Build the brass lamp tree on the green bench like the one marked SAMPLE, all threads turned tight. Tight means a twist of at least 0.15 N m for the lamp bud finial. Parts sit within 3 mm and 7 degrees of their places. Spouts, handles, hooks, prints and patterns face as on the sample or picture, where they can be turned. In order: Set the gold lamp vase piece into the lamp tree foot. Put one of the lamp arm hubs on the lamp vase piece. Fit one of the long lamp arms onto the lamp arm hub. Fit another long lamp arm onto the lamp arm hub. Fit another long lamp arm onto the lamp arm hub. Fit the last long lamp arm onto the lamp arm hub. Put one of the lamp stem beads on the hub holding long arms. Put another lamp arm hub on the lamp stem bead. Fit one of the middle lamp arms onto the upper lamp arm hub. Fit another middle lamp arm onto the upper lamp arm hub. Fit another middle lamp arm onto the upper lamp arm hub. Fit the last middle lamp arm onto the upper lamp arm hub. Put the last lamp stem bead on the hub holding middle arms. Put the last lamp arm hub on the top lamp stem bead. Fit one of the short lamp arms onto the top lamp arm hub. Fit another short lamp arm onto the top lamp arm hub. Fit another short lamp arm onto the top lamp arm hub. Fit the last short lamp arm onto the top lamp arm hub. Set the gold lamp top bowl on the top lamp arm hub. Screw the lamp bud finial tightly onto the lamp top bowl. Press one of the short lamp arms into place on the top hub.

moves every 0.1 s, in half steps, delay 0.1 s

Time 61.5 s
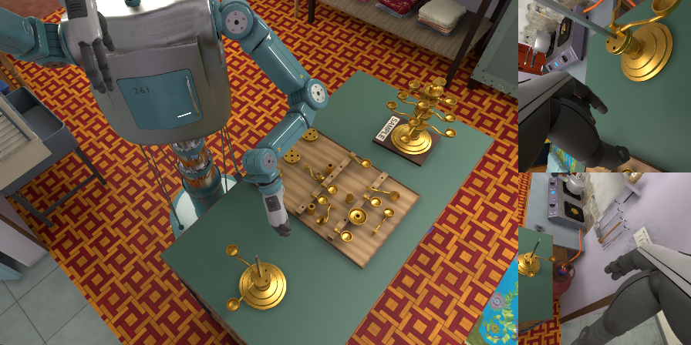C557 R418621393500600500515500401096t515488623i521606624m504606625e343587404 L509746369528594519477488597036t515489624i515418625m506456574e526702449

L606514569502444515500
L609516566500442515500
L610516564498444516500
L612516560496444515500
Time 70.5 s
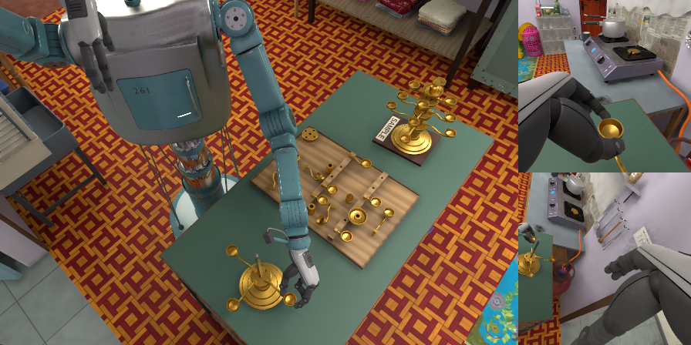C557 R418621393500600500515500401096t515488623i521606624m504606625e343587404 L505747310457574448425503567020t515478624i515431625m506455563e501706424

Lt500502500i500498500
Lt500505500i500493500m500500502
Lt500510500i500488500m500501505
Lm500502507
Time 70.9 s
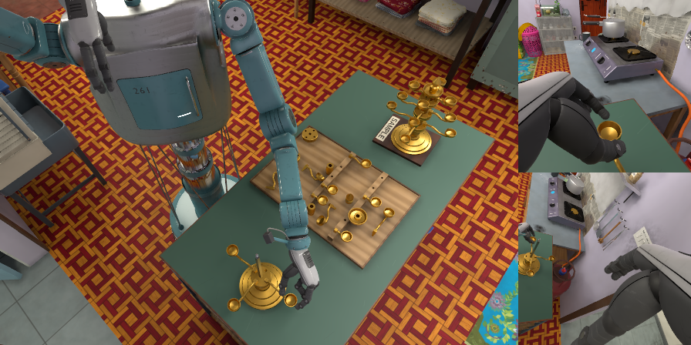C557 R418621393500600500515500401096t515488623i521606624m504606625e343587404 L505747310457574448425503567028t515483624i515424625m506455565e501706424

Lm500501507
Lm500500506
hold
L500498500
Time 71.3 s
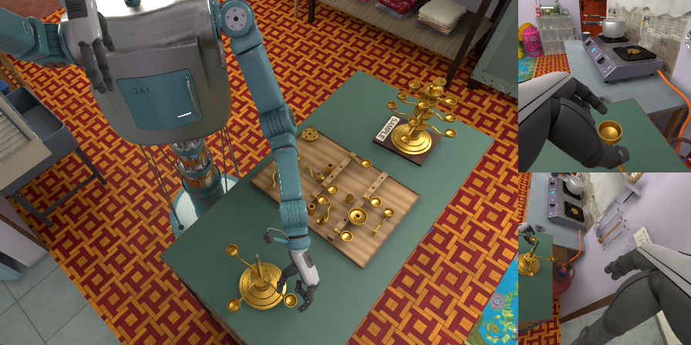C557 R418621393500600500515500401096t515488623i521606624m504606625e343587404 L505747310457574448425503567036t515489624i515418625m506456573e501706424

L503488503m500500501
L510478509
L523476523503504497500e536498522
L540482537506510491500
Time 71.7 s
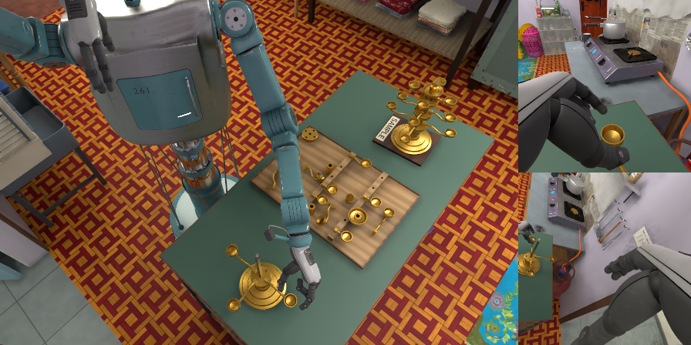C557 R418621393500600500515500401096t515488623i521606624m504606625e343587404 L507744312457575449426503567036t515489624i515418625m506456574e504706426

L557488550510518486500
L569492559513524481500
L577496568517528475500
L583500571518532470500
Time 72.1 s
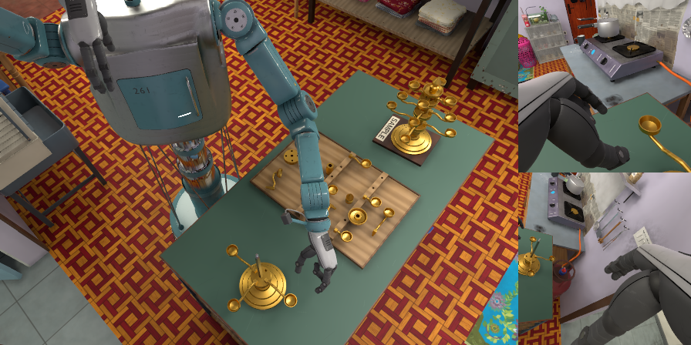C557 R418621393500600500515500401096t515488623i521606624m504606625e343587404 L521742325461584463438506578036t515489624i515418625m506456574e519702435

L584504574517538465500
L582506573516540463500
L582508573513542460500
L580512574509542457500
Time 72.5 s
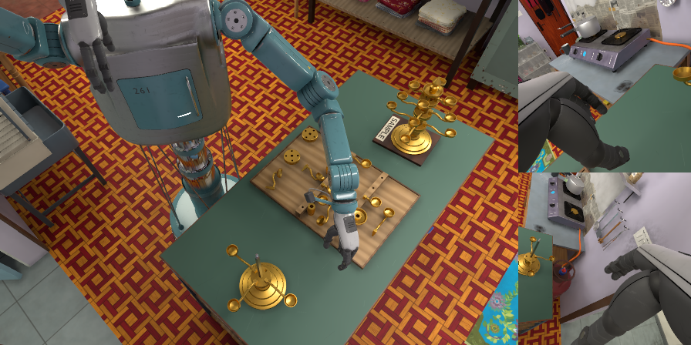C557 R418621393500600500515500401096t515488623i521606624m504606625e343587404 L540744341478596481465510593036t515489624i515418625m506456574e532693444

L580514574506542454500
L578516574503542455500
L579516576499542456500
L579520578497542456500
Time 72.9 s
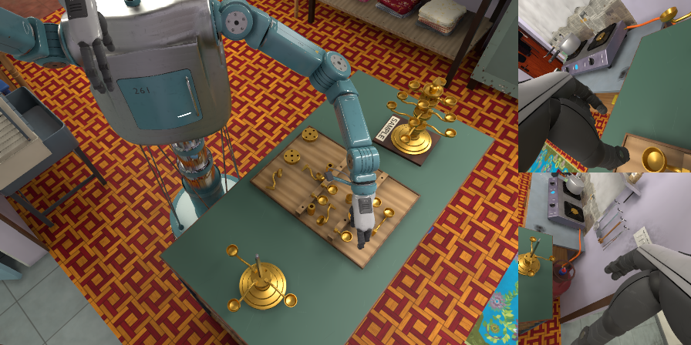C557 R418621393500600500515500401096t515488623i521606624m504606625e343587404 L557747357506599485498515599036t515489624i515418625m506456574e540685455

L577524576494540459500
L576526573491536464500
L571528568490530468500
L566530563491526473500
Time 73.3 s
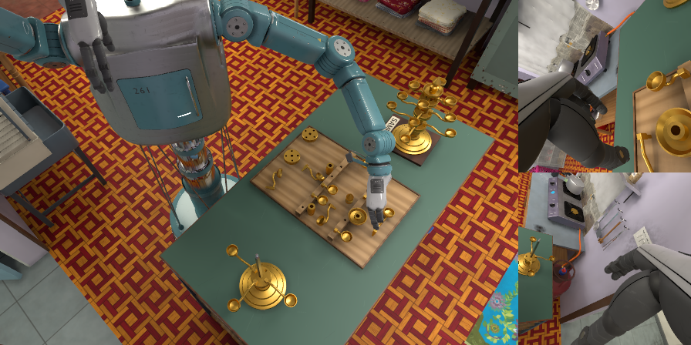C557 R418621393500600500515500401096t515488623i521606624m504606625e343587404 L574752372526593475527517595036t515489624i515418625m506456574e542684465

L557530552493520480500
L545532543494516484500
L532532529495512488500
L518530517496508493500
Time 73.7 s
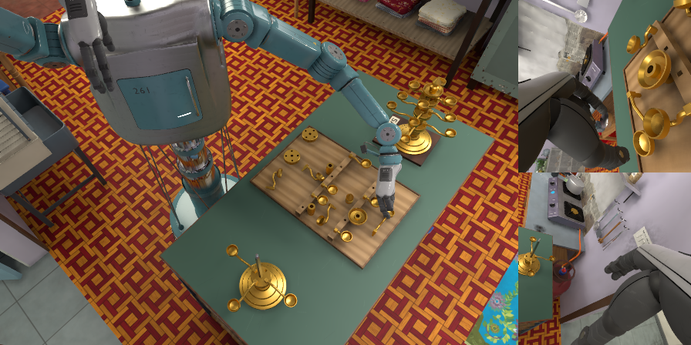C557 R418621393500600500515500401096t515488623i521606624m504606625e343587404 L584758381533588467541518590036t515489624i515418625m506456574e537692466

L509518506
hold
L500500500501500498500
hold
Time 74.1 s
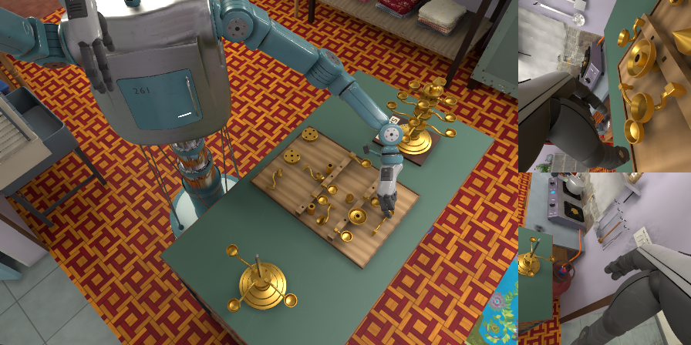C557 R418621393500600500515500401096t515488623i521606624m504606625e343587404 L586761382534587465542519589036t515489624i515418625m506456574e536694464

hold
L500522500502500501500t500495500i500505500
L498544501
L498544499502500501500t500495500i500505500
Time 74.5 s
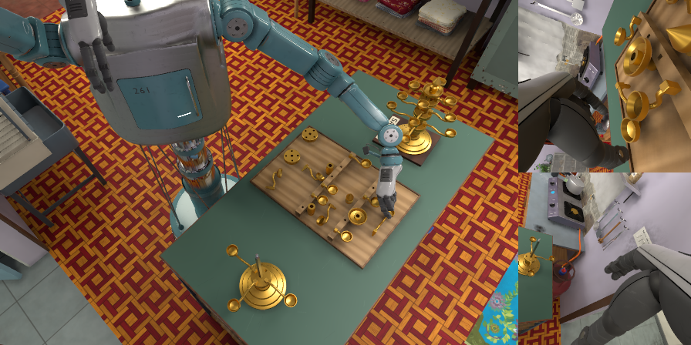C557 R418621393500600500515500401096t515488623i521606624m504606625e343587404 L585765382534588466542518589031t515486624i515422625m506456574e534695461

L498530499t500496500i500505500
L500516500t500496500i500505500
Lt500496500i500505500
Lt500496500i500505500
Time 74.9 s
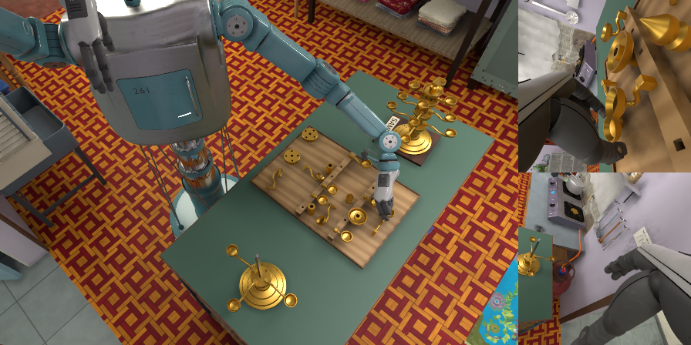C557 R418621393500600500515500401096t515488623i521606624m504606625e343587404 L585769382534588466542517589024t515481624i515427625m506456574e533697456

Lt500496500i500505500
Lt500496500i500505500
Lt500496500i500505500
Lt500499500i500501500
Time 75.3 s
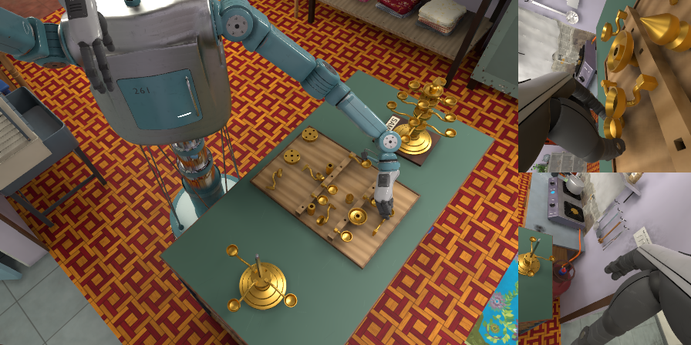C557 R418621393500600500515500401096t515488623i521606624m504606625e343587404 L585769382534588467542517589018t515478624i515432626m506456574e533697456

Lt500494499i501507498
Lt501487497i502515496m500500497
Lt502481495i503520494
Lm500500497
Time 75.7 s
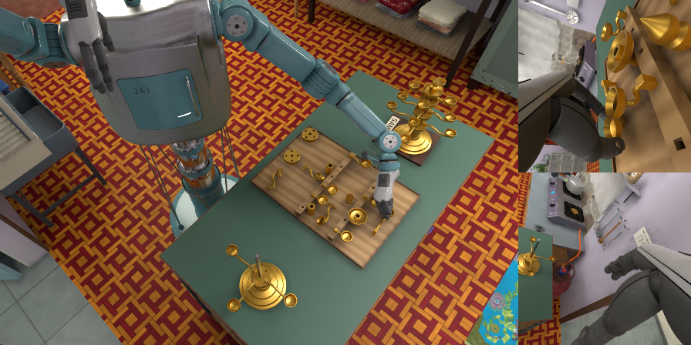C557 R418621393500600500515500401096t515488623i521606624m504606625e343587404 L585769382534588467542517589016t515477624i515434625m507456572e533697456

L500490500t502480495i503519494m500500497
L501472498t501481495m500500497
L494452490501500498500m500500497
L485438478502500499500
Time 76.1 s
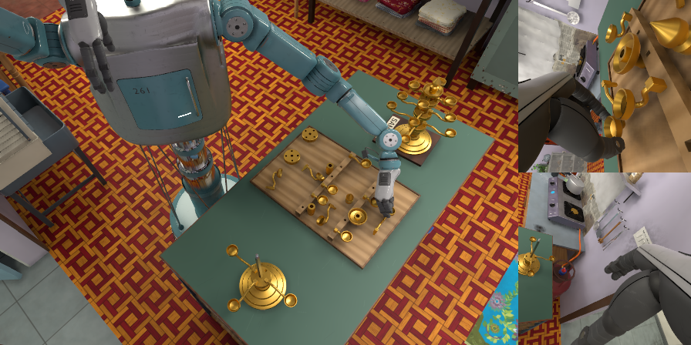C557 R418621393500600500515500401096t515488623i521606624m504606625e343587404 L585764381535588467542517589016t515476624i515434625m507456568e534695461

L468434457502500499500m500500497e530458528
L450434437503502497500
L432442427505502497500
L419448421505500497500m500499497
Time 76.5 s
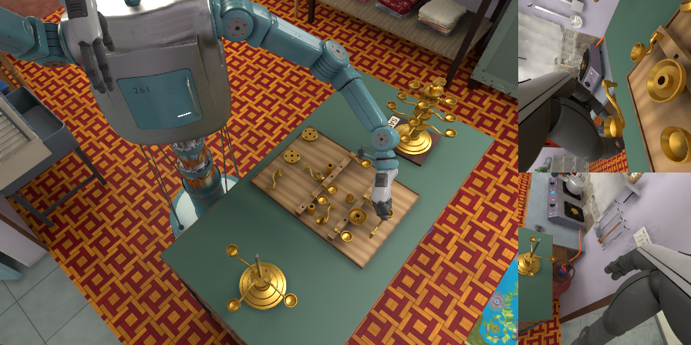C557 R418621393500600500515500401096t515488623i521606624m504606625e343587404 L575751370537588469543513589016t515476624i515434625m507456565e541685464

L410456425505500497500
L403462429505502495500
L395470435505502495500e484524465
L391472443505500495500e474542464
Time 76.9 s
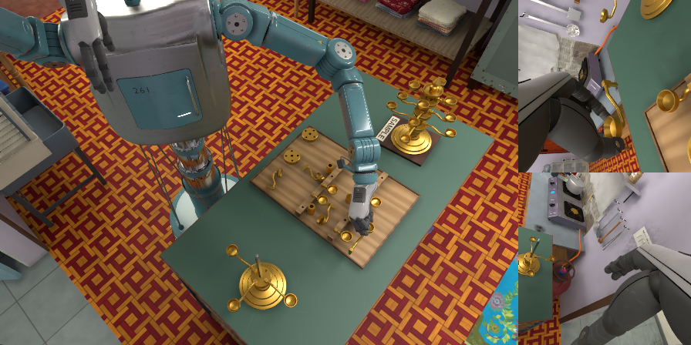C557 R418621393500600500515500401096t515488623i521606624m504606625e343587404 L555743355540588473545507589016t515476624i515434625m507455563e541684457

L388476452505500495500
L384478462505500495500
L381484471505500495500
L381486479503500495500
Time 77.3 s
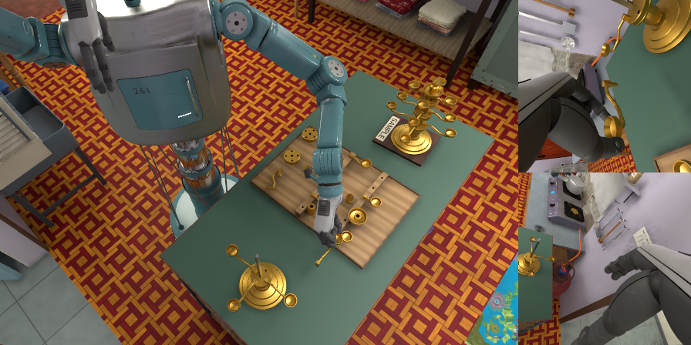C557 R418621393500600500515500401096t515488623i521606624m504606625e343587404 L531738347543587476545502589016t515476624i515434625m507455563e534693449

L389492490503502495500
L399496499503502497500
L414502505505502497500
L428506506
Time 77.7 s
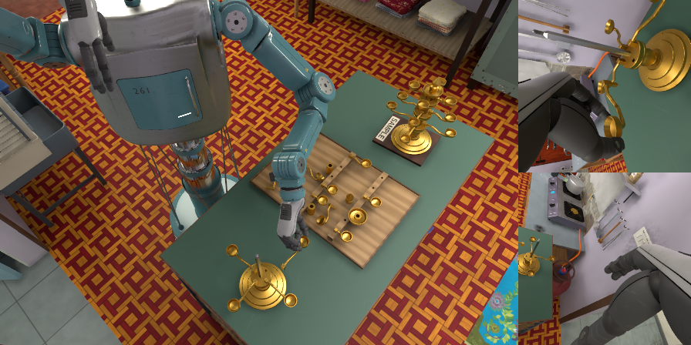C557 R418621393500600500515500401096t515488623i521606624m504606625e343587404 L509737346545586478546498589016t515476624i515434625m507455563e526699443

L447512507502500499500
L469520507
L486520505
hold
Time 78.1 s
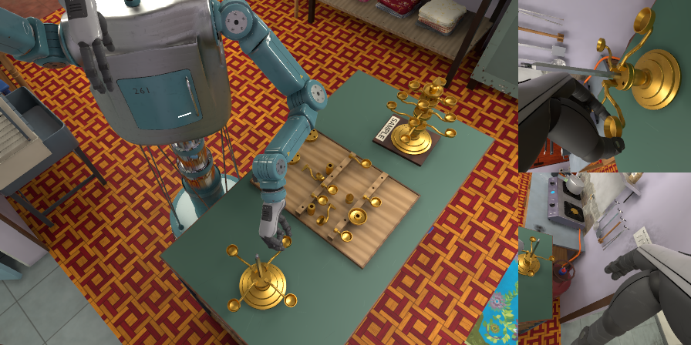C557 R418621393500600500515500401096t515488623i521606624m504606625e343587404 L502741347546586479546497589016t515476624i515434625m507455563e522703443

hold
L500500500
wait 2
L499504498t503481495
L499508498
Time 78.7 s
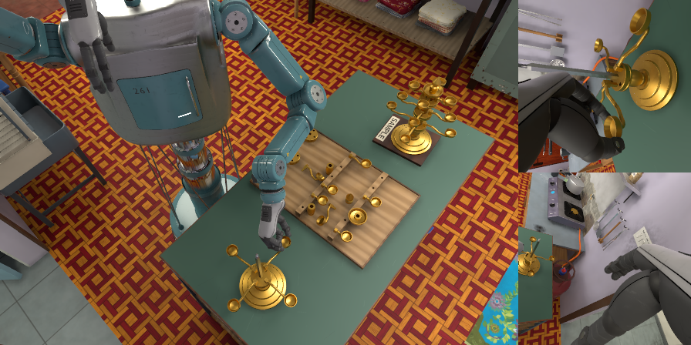C557 R418621393500600500515500401096t515488623i521606624m504606625e343587404 L502741347546586479546497589016t515476624i515434625m507455563e522703443

L498510499
L499510502
L500510500
L500510500
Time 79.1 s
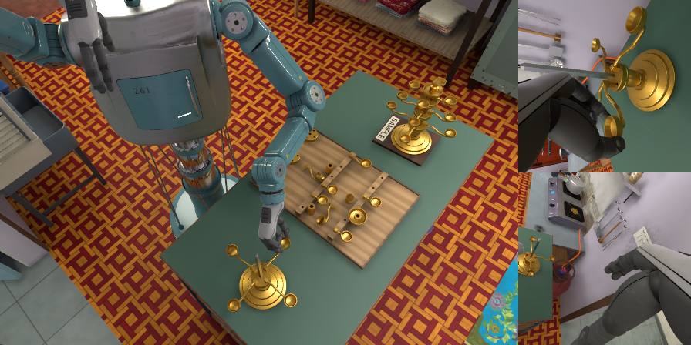C557 R418621393500600500515500401096t515488623i521606624m504606625e343587404 L501744347546586479546497589016t516476624i515434625m507455563e521704443

L500512500
L500512500
L498512499
L498510499
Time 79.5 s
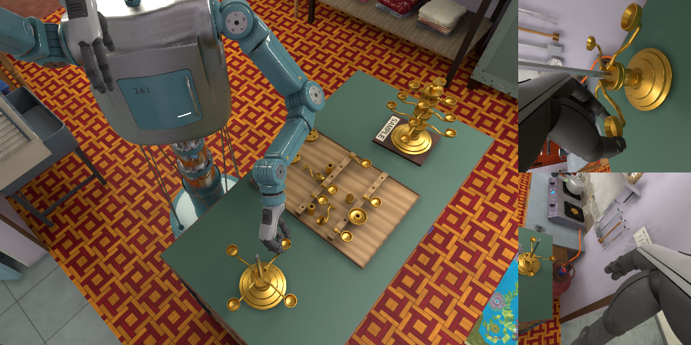C557 R418621393500600500515500401096t515488623i521606624m504606625e343587404 L501746347546586479546497589017t517477624i515434625m507455563e521704443

Lt500480495
L500502500
hold
hold
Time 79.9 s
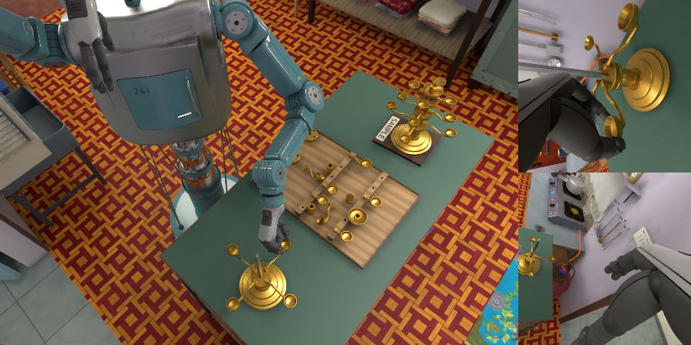C557 R418621393500600500515500401096t515488623i521606624m504606625e343587404 L501747347546586479546497589017t516477624i515434625m507455563e521705443

hold
hold
hold
Lt500490498i501509498
Lt499500500i500501500
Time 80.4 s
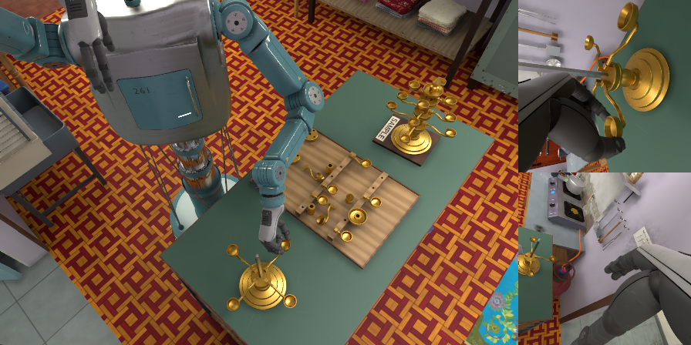C557 R418621393500600500515500401096t515488623i521606624m504606625e343587404 L501747347546586479546497589017t516477624i515434625m507455563e521705443

Lt500501500i500499500
Lt500502500i500499500
Lt500502500i500498500
Lt500502500i500498500
